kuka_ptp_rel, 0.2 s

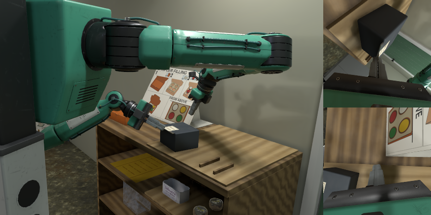R joints 89 63 -104 103 -78 55 -39, 587 -298 908, 13 41 -90, 95 -30 1, 0. L joints 11 -2 -53 113 -142 60 85, 365 -241 894, 10 -91 -40, 41 -33 85, 0. Torso joints 639. Base. Camera -553 -598 1216, 90 35 -24, 37 -93 3

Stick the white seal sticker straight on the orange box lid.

L: PTP_REL {A1 0.27, A2 -0.33, A3 0.12, A4 0.49, A5 -0.22, A6 0.78, A7 0.56}
L: GRIP(1.1)
